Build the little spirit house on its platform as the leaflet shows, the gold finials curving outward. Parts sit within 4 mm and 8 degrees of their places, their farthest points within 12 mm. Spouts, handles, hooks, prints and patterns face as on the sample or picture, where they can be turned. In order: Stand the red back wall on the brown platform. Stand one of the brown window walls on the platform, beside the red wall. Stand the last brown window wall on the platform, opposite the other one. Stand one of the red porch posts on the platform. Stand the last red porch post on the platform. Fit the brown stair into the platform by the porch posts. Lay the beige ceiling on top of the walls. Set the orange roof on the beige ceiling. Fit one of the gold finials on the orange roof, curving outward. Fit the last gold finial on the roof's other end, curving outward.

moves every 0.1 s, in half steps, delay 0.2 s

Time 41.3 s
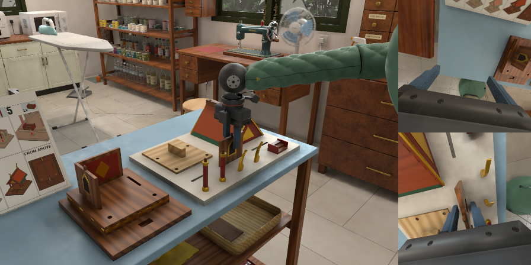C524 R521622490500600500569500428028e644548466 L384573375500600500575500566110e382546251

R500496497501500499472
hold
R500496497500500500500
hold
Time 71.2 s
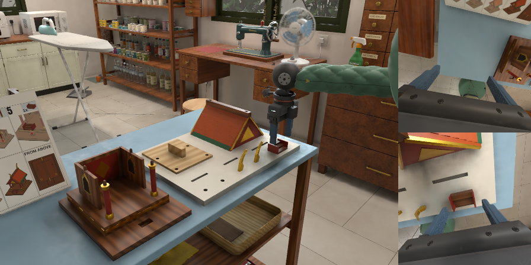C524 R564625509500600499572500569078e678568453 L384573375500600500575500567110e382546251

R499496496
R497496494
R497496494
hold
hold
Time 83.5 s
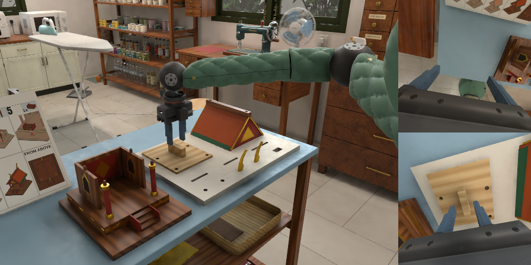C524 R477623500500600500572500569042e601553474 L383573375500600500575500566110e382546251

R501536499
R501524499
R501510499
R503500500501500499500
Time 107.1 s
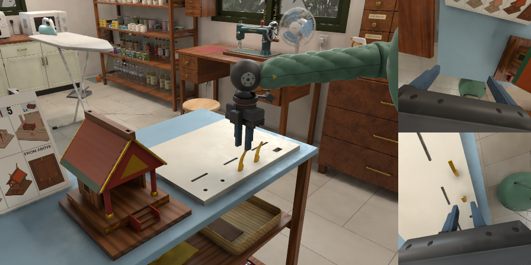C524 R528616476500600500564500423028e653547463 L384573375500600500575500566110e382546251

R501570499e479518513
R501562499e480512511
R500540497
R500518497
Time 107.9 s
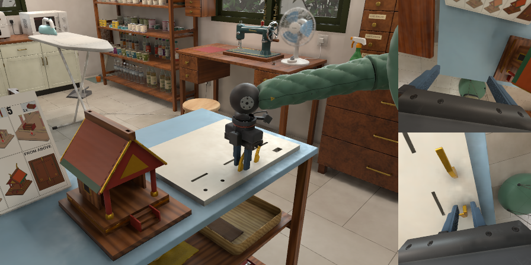C524 R528633476500600499566500425028e652552464 L384573375500600500575500566110e382546251

hold
hold
hold
hold
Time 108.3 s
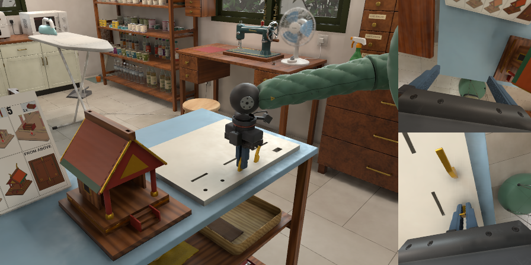C524 R528633476500600499566500425007e652552464 L384573375500600500575500566110e382546251

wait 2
R500488497
R500476497
R500452497
R499432499500496500500
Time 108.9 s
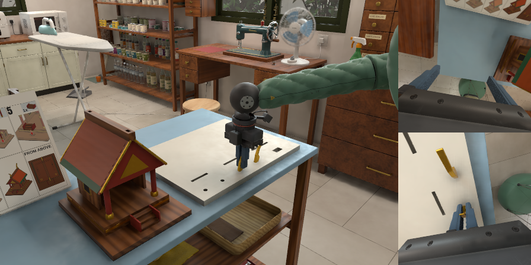C524 R528632476500600499566500425007e652552464 L384573375500600500575500566110e382546251

R490408496500488500500e484468498
R480394494501478499500e472458500
R469392491501470499500e460454503
R459398490500464500500e450460507
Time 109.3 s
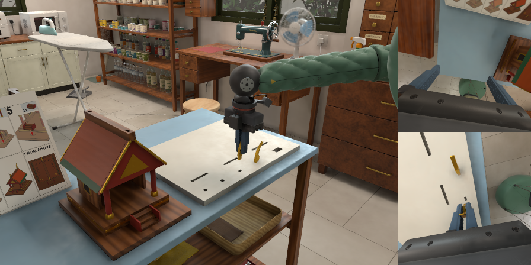C524 R526617476499600499570500429007e653549463 L384573375500600500575500567110e382546251

R446404488500460500500e436456510
R441414486500462500500e428456509
R432420485500462500500e419456509
R427422483500460500500e414458509
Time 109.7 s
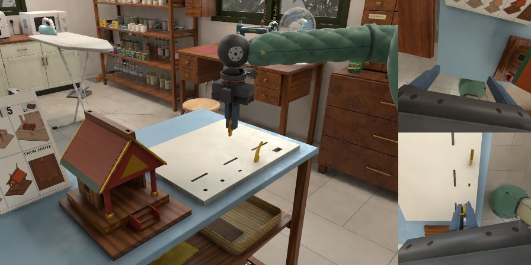C524 R517597474500600500586500449007e645540463 L384573375500600500575500567110e382546251

R419430481500460500500e408464509
R414434481500460500500e401466508
R411442481499462501500e398470505
R408446481499462501500e395472502
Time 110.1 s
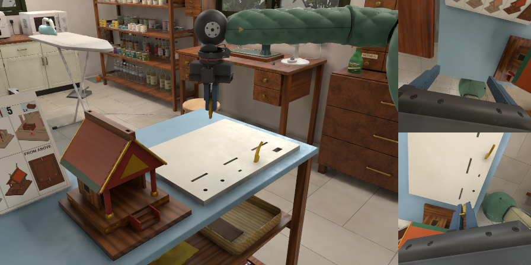C524 R502582471500600499597499475007e630531464 L384573375500600500575500566110e382546251

R410452480500462500500
R408456481500460500500
R404458480501460501500
R404462480501462501500e388488492
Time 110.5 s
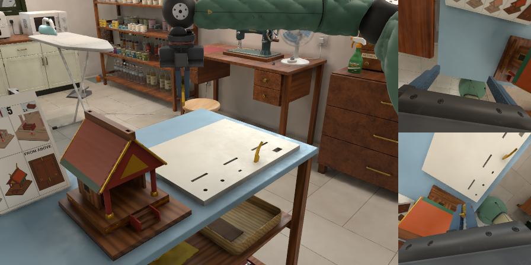C524 R483572467501600499600499502007e612524464 L383573375500600500575500566110e382546251

R404464480500462500500e388488487
R404464480499460501500e384494485
R403468481500460503500e386498481
R401472480501460501500
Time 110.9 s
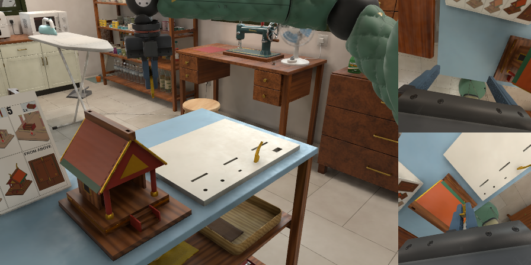C524 R462565463502600499595499530007e591520462 L383573375500600500575500566110e382546251

R401478480501462501500
R403484481500464500500
R403496481500466500500
R412512483501472501500
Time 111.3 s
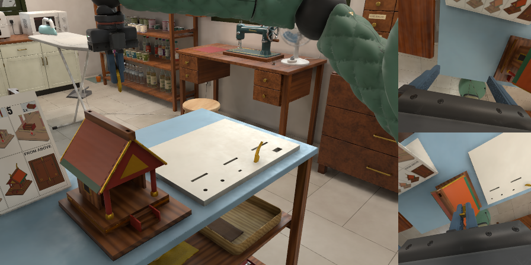C524 R441560459501600499584500555007e570519457 L383573375500600500575500567110e382546251

R436532487500482503500e422528481
R463544491500490503500
R487540496
R500528500
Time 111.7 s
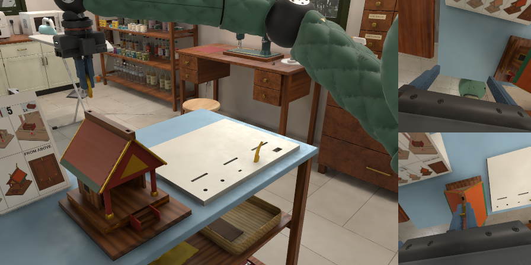C524 R426563455502600499573500568007e552522452 L383573375500600500575500566110e382545251

R504514501
hold
hold
hold
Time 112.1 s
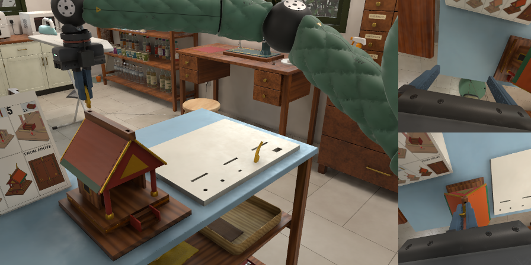C524 R424570455501600499572500569007e550525453 L383573375500600500575500566110e382545251

hold
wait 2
R507496501
hold
hold
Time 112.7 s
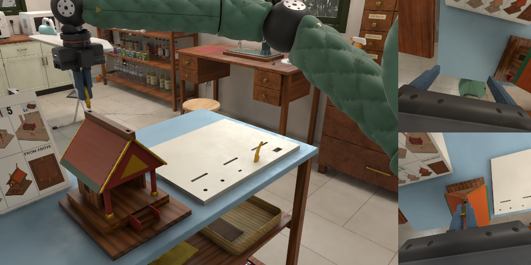C524 R424570455501600499572500569007e550525453 L383573375500600500575500567110e382545251

hold
R501504499
R501510499499500499500
R501514499
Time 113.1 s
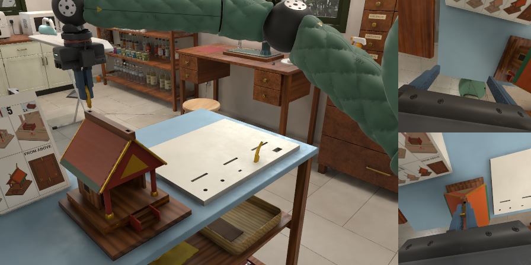C524 R424569455501600499572500569007e551525453 L383573375500600500575500566110e382545251

R503514500
R503516500
R503516500
R503516500
